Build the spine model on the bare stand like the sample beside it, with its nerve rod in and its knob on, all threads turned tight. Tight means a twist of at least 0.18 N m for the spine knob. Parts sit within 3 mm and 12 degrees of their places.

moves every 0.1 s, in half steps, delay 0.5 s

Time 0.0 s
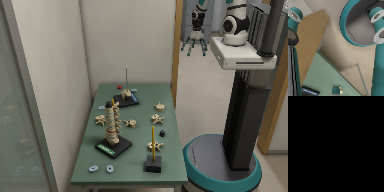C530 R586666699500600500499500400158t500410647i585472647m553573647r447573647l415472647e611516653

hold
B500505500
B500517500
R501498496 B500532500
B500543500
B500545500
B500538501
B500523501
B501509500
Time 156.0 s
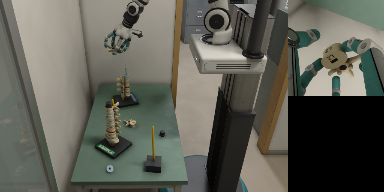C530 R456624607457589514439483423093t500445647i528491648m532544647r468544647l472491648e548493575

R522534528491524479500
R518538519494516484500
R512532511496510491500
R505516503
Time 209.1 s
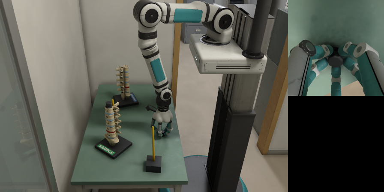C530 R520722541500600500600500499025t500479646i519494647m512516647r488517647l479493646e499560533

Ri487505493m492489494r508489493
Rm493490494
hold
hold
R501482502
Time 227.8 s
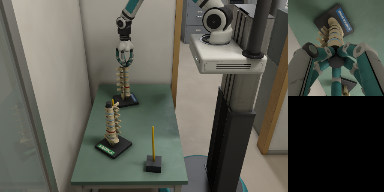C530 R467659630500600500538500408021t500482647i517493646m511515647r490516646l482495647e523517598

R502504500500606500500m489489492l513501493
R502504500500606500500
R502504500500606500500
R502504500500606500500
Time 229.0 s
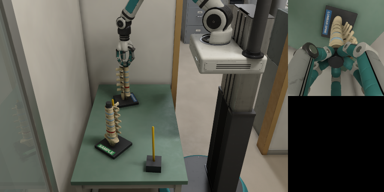C530 R467659630500600500411500546020t500482647i518493646m511514647r489515646l483494647e523517598

R502504500500606500500
R502504500500606500500
R502504500500606500500t500510495i490507494m491489493r507490494l513503493
R502504500500606502500
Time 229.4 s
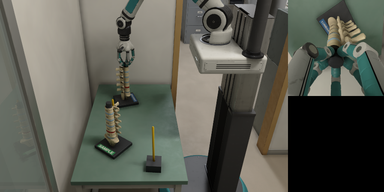C530 R467659630500600500471500596020t500482647i518493646m511514647r489515646l482494647e523517598

R502504500500604502500
R502504500500604500500
R502504500500604500500
R502504500500590500500
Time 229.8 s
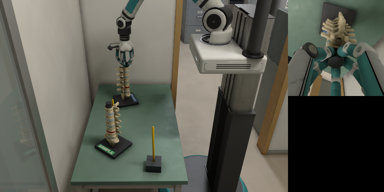C530 R467659630500600500546500589020t500482647i518493646m511514647r489515646l482494647e523517598

R502504500500568500500
R502504500500542500500
hold
Ri490505495m492488493r508489494l513503494
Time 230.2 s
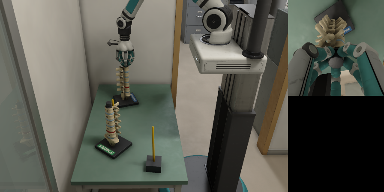C530 R467659630500600500595500530021t500482647i518494646m511514647r489515646l482494647e523517598

hold
Rt500508496i491505496m493489494r507490495l512503495
Rt500504498i496502498m496495497r503496497l505501497
Rt500499500i500500499m499500500r500500499l500500499
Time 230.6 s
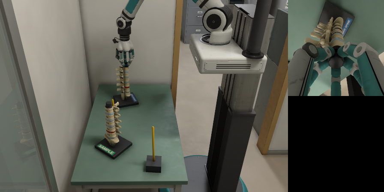C530 R467659630500600500598500480021t500482646i518494646m511515647r489515646l482494647e523517598

Ri501500500m500501500r499500500l499500500
Rt500499500r499500500
Rt500499500i501500500m501501500r500501500l499499500
Rt500498500i502499500r499501500l499499500
Rt500494500i506498500m504505499r497505500l495498499
Ri506498500r497506500
Rr498504500l496499500
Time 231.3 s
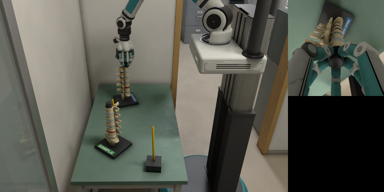C530 R467659630500600500598500478024t500481647i519494646m511516647r488517646l481494647e523517598

Ri501500500r500501500
R502498499500486500500
R502498499500464500500i500500501
R502498500500436500500i500500501
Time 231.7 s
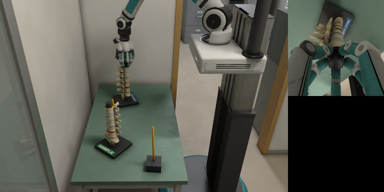C530 R467660630500600500598500478030t500477647i522493646m513518647r486519646l478493646e522517598

R502496500500412500500
R502496500500400500500
R502498499500398500500
R502498499500396500500
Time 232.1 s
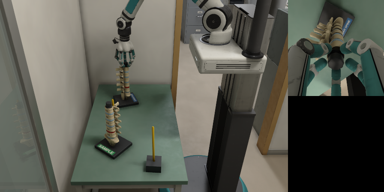C530 R467660630500600500599500486036t500474647i524492646m515521646r485521646l476492647e522517598

R502496499500396502500
R500496500500398502500
R502496500500398500500
R502498500502396500500
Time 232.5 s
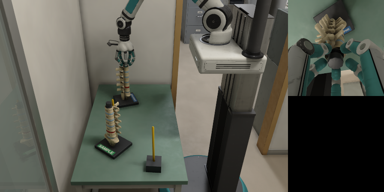C530 R467659630500600500591500541036t500474647i525492647m515521646r485521646l476492647e522517598

R502498500502396500500
R502496499500396500500
R502496499500396500500
R502496500500398500500
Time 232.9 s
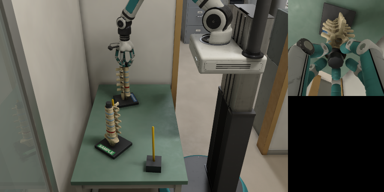C530 R467659630499600500527500596036t500474647i525492647m515521646r485521646l476492647e523517598

R502498500500398500500
R502498500500396500500
R502498499500396500500
R502498499502398500500
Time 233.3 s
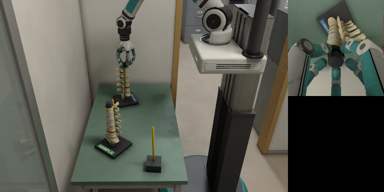C530 R467659630500600500459500591036t500474647i525492647m515521646r485521646l476492647e523517598

R502498499502398500500
R502498500500396500500
R500498500500396500500
R502498500500396500500
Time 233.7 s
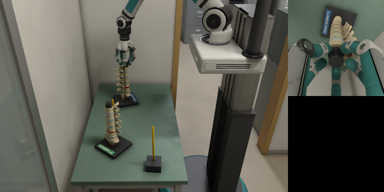C530 R467659630500600500407500536036t500474647i525492647m515521646r485521646l476492647e523517598

R502498499500396500500
R502498499502398500500
R502498499502398500500
R502498499500396500500
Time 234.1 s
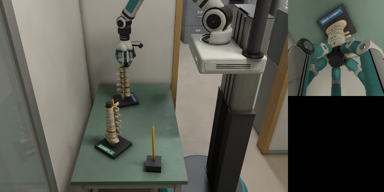C530 R467659630500600500412500452036t500474647i525492647m515521646r485521646l476492647e523517598

R502498500500396500500
R502498500500398500500
R502498500500412500500
R502500499500432500500
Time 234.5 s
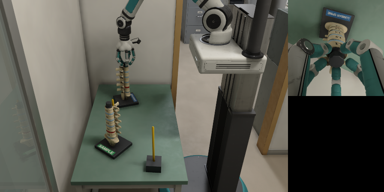C530 R467659630500600500472500404036t500474647i525492647m515521646r485521646l476492647e523517598

R502500499500458500500
R502498499500482502500
hold
hold
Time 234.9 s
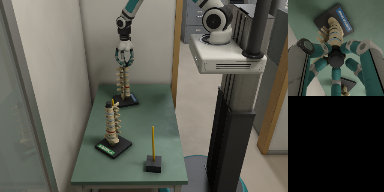C530 R467659630500600500539500408036t500474647i525492647m515521646r485521646l476492647e523517598

R502498500t500501500i499501500r499500500
Rt500504500i496502500m498497500r502497500l504501500
Rt500505500i495502500m497496500r502496500l505502500
Rt500505500i494502500
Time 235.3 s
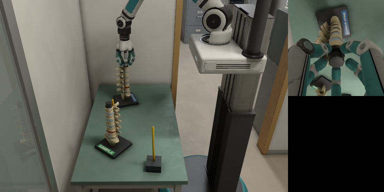C530 R467659630499600500568500427036t500474647i525492647m515521646r485521646l476492647e523517598

Rt500505500i494502500m497496500r503496500l505502500
Rt500505500i494502500m497496500r503496500l505502500
Rt500501500i499500499m497496500l505501500
R502500499t500502499i495501498m499498499r502498499l503501499
Rt500506497i491503495m496494496r504494496l508502496
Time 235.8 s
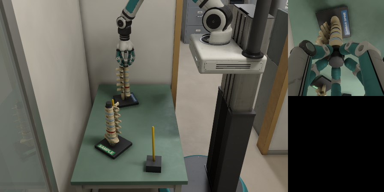C530 R467659630499600500568500426029t500478647i521493647m514519647r486519646l479493647e523517598

Rt500509495i487504493m494491494r506491494l511504493
Rt500509495i487504493m493491494r506491494l511504493
hold
hold
R502500500500500498500t500506497i490504495m495493496r505493496l509503495
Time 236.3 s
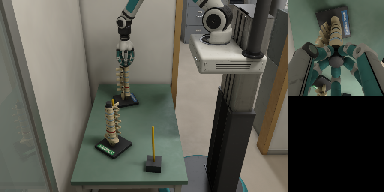C530 R467659630499600500568500426024t500480647i519494648m512516648r488517647l482494648e523517598

R502502500i490503495m496494496r504494496
R502502499
R502504499t500507497i489503495m495492496r505492496
R502504499500514500500i488504494m494491495r506491495l511503494
R502504499500534500500t500508496i487504493m494490494r507490494l512503494
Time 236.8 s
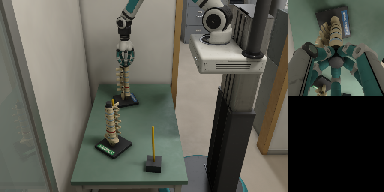C530 R467659630499600500568500426022t500482646i518494647m511516646r488516646l482494646e523517598

R502504499500562500500
R502504499500588500500m493491494r506490495
R502504499500600500500i488505493
R502504499500604500500
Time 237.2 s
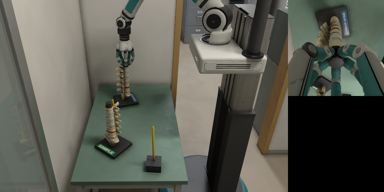C530 R467659630500600500568500426022t500482646i517495647m511516646r488516646l483495646e522517598

R502504499500606500500
R502504499500606500500
R502504500500606500500
R502504500500606500500
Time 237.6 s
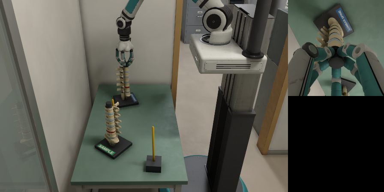C530 R467659630500600500531500405022t500482646i517494647m512515646r489516645l483495646e522517598

R500504500500604500500i488506493r505489495l511502494
R500504500500604500500
R500504500500606500500
R500504500500606500500
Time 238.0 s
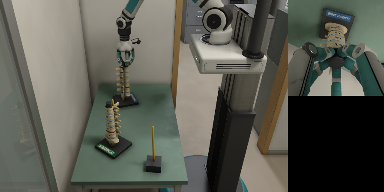C530 R467659630500600500464500407022t500482646i517494647m512515646r489516646l483495646e522517598

R500504500500606500500
R502504500500604502500i488507493m492493495r504490495
R502504500501604502500
R501504502500606500500
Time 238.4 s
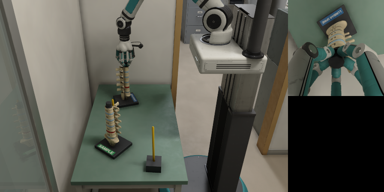C530 R467659630500600500405500468022t500482646i517494647m512515646r489516646l483495646e522517598

R501504502500606500500
R501504502500606500500
R501504502500606502500
R501504502501604502500
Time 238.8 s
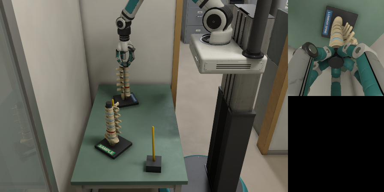C530 R467659630500600500411500545021t500482646i517494646m511515645r489515646l483494646e522517598

R501504502502604500500t500509496i488506494m494492496r506491495l512503494
R502504500500606500500
R504504501500606502500
R503504503500606502500
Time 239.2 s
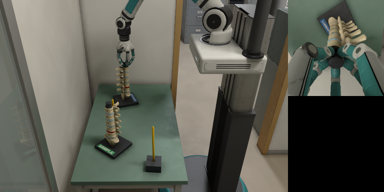C530 R467659630501600500459500591022t500482646i517495646m511515645r488515646l483494646e522518598

R504504501500606500500
R504504501500606500500
R504504501500604500500
R504504501500592500500i489505494m495491495l512504494
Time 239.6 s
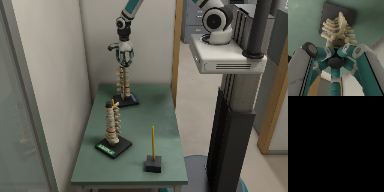C530 R467659630501600500544499590022t500482646i517495646m510516646r488516646l482494646e522518598

R504504501500574500500
R504504499500548500500
hold
R502504499500506500500
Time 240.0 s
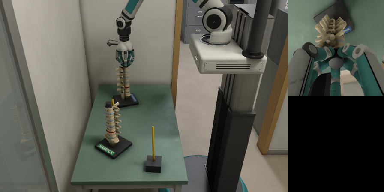C530 R467659630500600500595500532022t500482646i517495647m510516646r488516646l482494646e522517598

hold
hold
Rt500504498i494502497m497495497r503495497l506502497
Rt500499500i499500500m499500500r500499500l501500500
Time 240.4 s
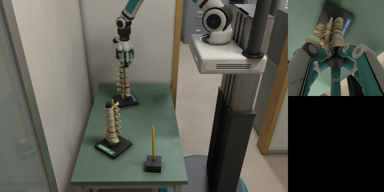C530 R467659630500600500598500481022t500482646i517495647m511515646r488516646l482495646e522517598

Ri501500500m500501500r499500500l499500500
Rt500499500r499500500
Rt500499500i501500500m501501500r499501500l499500500
Rl499499500
Rt500495500i505498500m503504500r497504500l495498500
Rt500494500i508498499m504504500r497505500l495498500
Rt500495500i506498499m503503500r498504500
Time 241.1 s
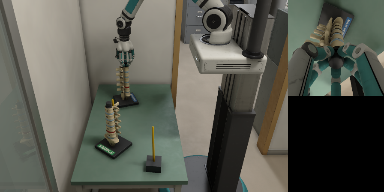C530 R467659630500600500597500476024t500481647i518494647m511516646r488517646l481495647e522517598

R502498500i503499500
R502498500500488500500r501499500
R502498500500468500500
R502498500500442500500
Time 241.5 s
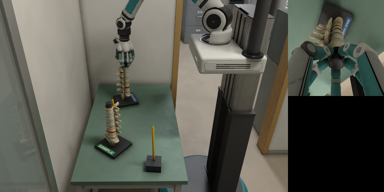C530 R467660630500600500597500476028t500479647i519494647m512518646r486518646l480494646e522518598

R502498499500416500500
R502498499500400500500r500500501
R502496500500396500500
R502496500500396500500
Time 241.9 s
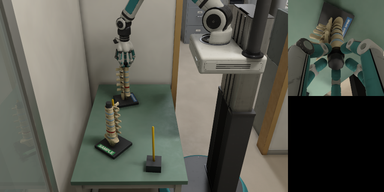C530 R467660630500600500598500479036t500474647i525492647m515521646r484522646l476493647e522518598

R502496500500396500500
R502498499500396500500
R502498499500398500500
R502496499500398500500
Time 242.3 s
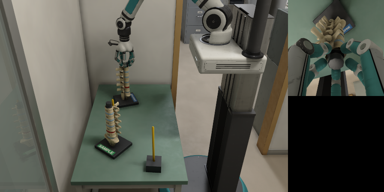C530 R467660630500600500593500536035t500474647i525492647m515521646r485521646l476493647e522518598

R502496500500396500500
R502496500500396500500
R502498500498396500500
R502498499498396500500
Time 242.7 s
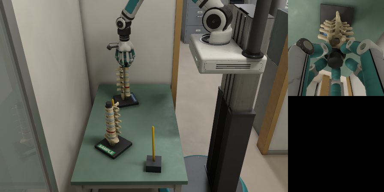C530 R467660630500600501540499592035t500474647i525492647m515521646r485521647l476493647e522517598

R502498499500396500500
R502496500500396500500
R502496500500396500500
R502498499500396500500
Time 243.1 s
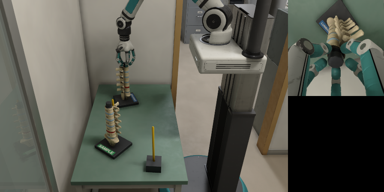C530 R467659630500600501473499596035t500474647i525492647m515521646r485521647l476493647e523517598

R502500499500396500500
R502498500500398500500
R502498500500398500500
R502498499500396500500
